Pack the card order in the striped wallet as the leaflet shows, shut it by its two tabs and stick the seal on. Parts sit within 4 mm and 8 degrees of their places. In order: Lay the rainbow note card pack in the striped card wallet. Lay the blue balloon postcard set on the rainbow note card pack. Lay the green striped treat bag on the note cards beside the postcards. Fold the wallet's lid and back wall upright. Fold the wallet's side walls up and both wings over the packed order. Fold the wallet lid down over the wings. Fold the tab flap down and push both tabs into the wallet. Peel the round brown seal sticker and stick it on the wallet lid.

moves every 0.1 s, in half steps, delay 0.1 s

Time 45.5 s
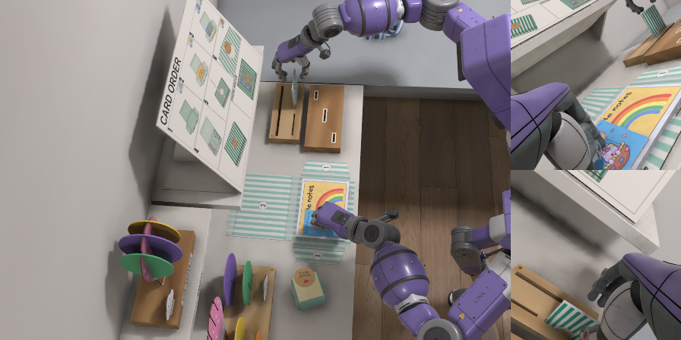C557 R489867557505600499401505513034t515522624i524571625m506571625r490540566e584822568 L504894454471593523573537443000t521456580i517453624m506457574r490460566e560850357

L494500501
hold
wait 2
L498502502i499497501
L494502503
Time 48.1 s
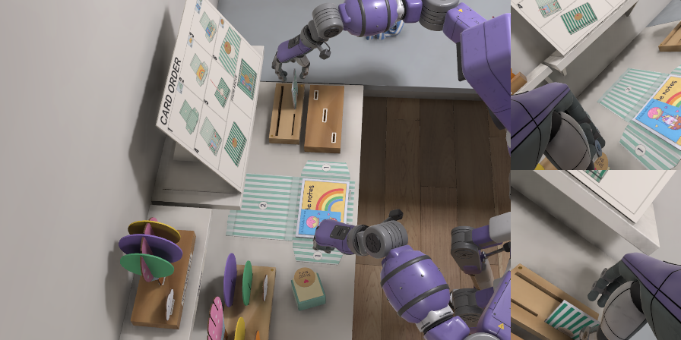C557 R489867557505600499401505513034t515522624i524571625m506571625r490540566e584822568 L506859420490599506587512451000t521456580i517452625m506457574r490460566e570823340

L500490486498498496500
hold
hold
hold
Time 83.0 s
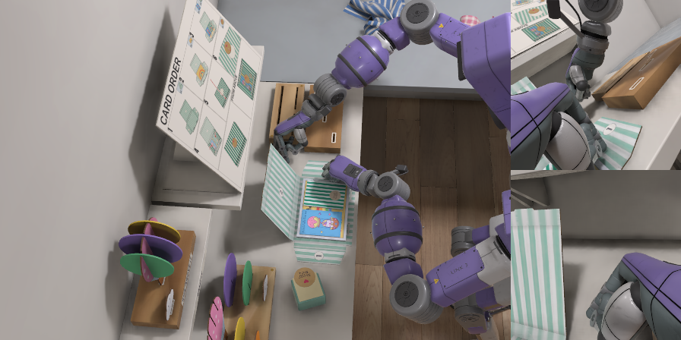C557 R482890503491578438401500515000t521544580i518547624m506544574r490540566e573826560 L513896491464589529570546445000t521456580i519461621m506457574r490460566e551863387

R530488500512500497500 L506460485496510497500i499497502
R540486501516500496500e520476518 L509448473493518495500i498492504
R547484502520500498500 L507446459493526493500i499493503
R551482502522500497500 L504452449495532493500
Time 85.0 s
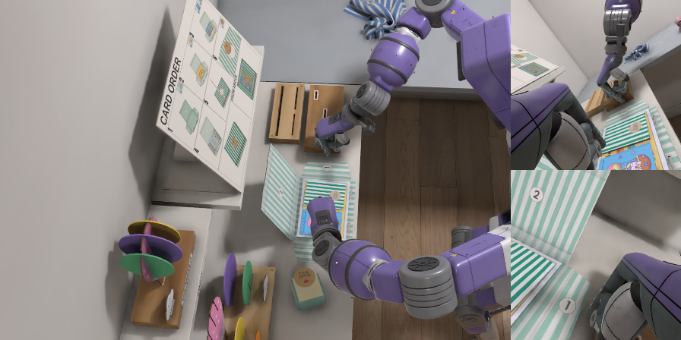C557 R511894508497598483401500514000t521544580i518547624m506544574r490540566e582819567 L504877450495591542511542410000t521456580i518453624m506457574r490460566e546798368

hold
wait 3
R500498498
hold
hold
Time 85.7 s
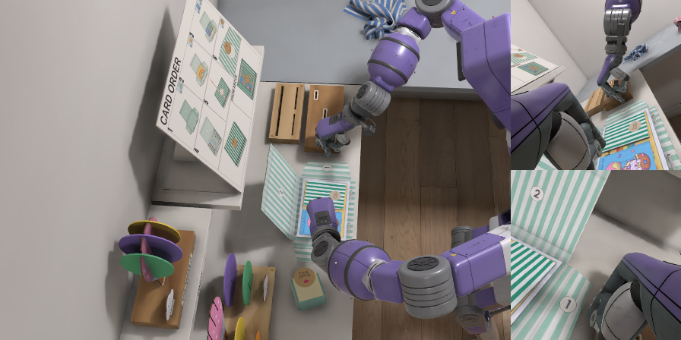C557 R511894508497598483401500514000t521544580i518547624m506544574r490540566e582819567 L504877450495591542511542410000t521456580i518453624m506457574r490460566e546798368

hold
Lt500500502i499495502m500500501
Lt498502516i497475504m500498509r500500504
Lt496520537i498448500m498476533r499493526
Lt496551538i503430486m498438539r497457547
Lt495574512i505444481m498425524r492424537
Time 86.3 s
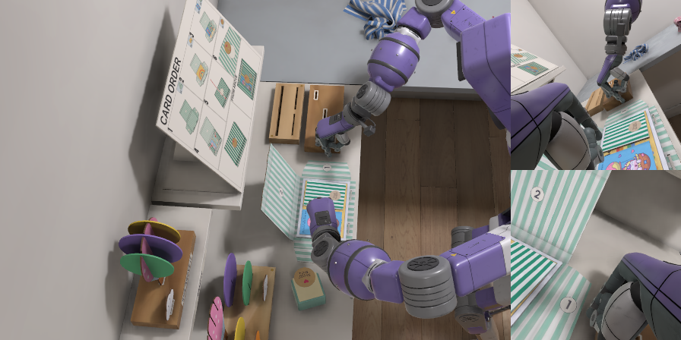C557 R511894508497598483401500514000t521544580i518547624m506544574r490540566e582819567 L504877450495591542511542410003t519459598i515429628m506453588r491460575e546798368

Lt497561492i505470484m500436500r498425513
Lt498532485i503487490r501454494
Lt500511491r504484494
Lt500503496r502489494
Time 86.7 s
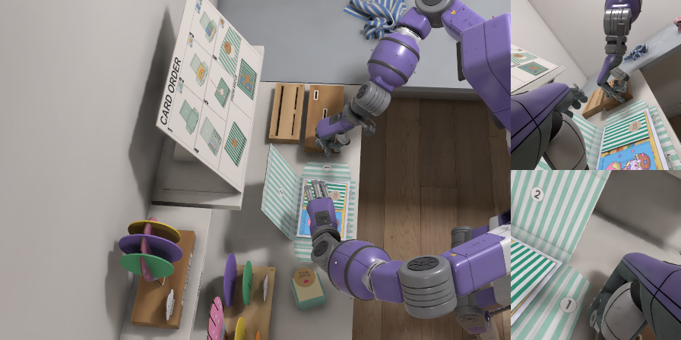C557 R511894508497598483401500514000t521544580i518547624m506544574r490540566e582819567 L504877451495591542511542410096t515533610i521373609m504373610r485381610e546798368

L500500498500502500500t501495504i500506505m500505504r502500502
L499502494500504500500t500488509i500512510m500511509r500508508
L497504488502508502500i500512509m500511509e498514496
L494508481504516501500t500492506i500508506m500507506r500503503e497526492
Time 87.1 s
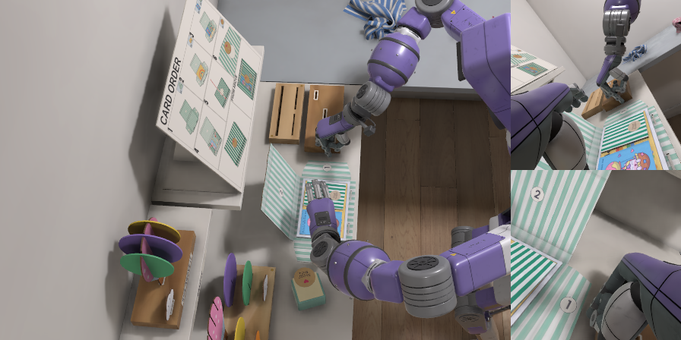C557 R511894508497598483401500514000t521544580i518547624m506544574r490540566e582819567 L504877450496591542509542410096t515528614i521378614m504378614r487379613e546799368

L490510471504522500500t500498502i500501500m500499499r500501501e495532495
L489512463504524500500t500508495i500500501m500501501r500502501e492536499
L492520465506524499500t500503498i500502502m500504503r500503502e490542501
L495534472504520500500t500500499m500504503e491550505
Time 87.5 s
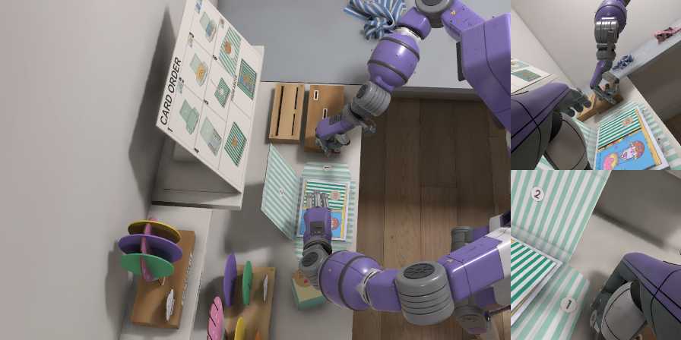C557 R511894508497598483401500514000t521544580i518547624m506544574r490540566e582819567 L502879444502589545496545411096t515525616i521382617m504380617r487382615e545804367

L496540482502512500500m500503502e493544505
L497532492t500497502e496536500
L500520498t500496502
L500508500500500500500t500491504i500506502m500503501
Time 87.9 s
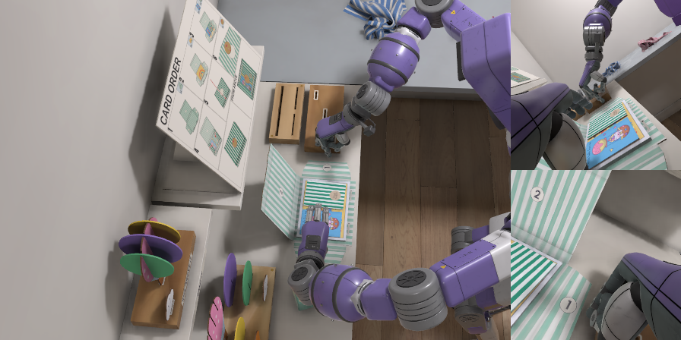C557 R511894508497598483401500514000t521544580i518547624m506544574r490540566e582819567 L501886440507588547488547413096t515524616i521385619m504385620r487384616e544813368

Lt500501500i500501500m500499500
Lt500500501m500499500
Lt500502499i500497499
Lm500511504
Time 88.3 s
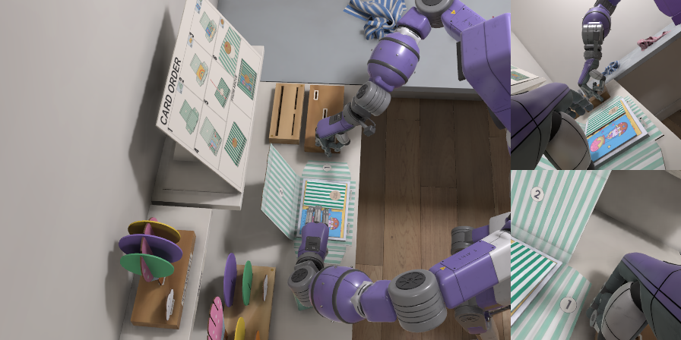C557 R511894508497598483401500514000t521544580i518547624m506544574r490540566e582819567 L501887440507588547487547413096t515521618i521387620m504385620r487384616e543814368

Lm500514503
Lm499514502
Lm498511502
Lm499514500
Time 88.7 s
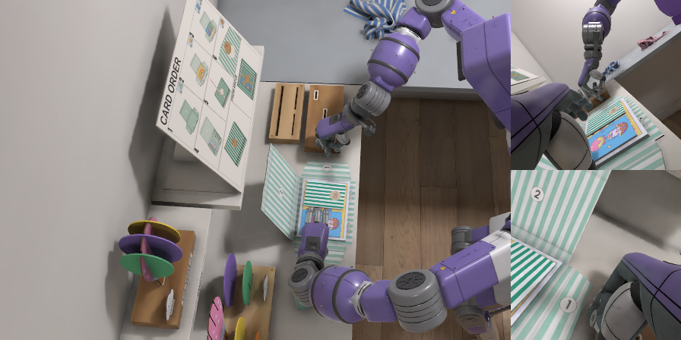C557 R511894508497598483401500514000t521544580i518547624m506544574r490540566e582819567 L501887440507588547488547413096t515521618i521385619m504398623r487384616e543814368

Lm501513500
Lm502513499
Lm501513498
Lm501513498
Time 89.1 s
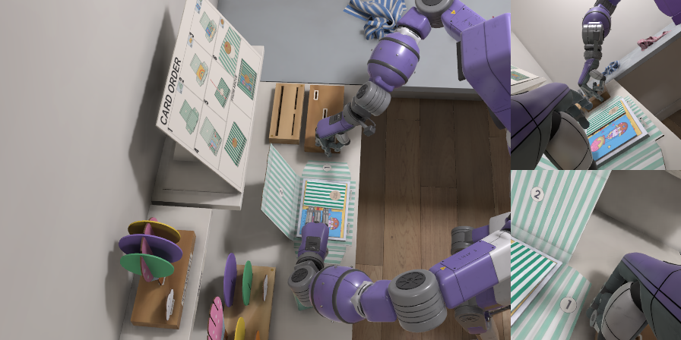C557 R511894508497598483401500514000t521544580i518547624m506544574r490540566e582819567 L501887440507588547488547413096t515521618i521386619m504416624r487384616e543814368

Lm500513497
Lm500512496
Lm500512496
Lm500511495
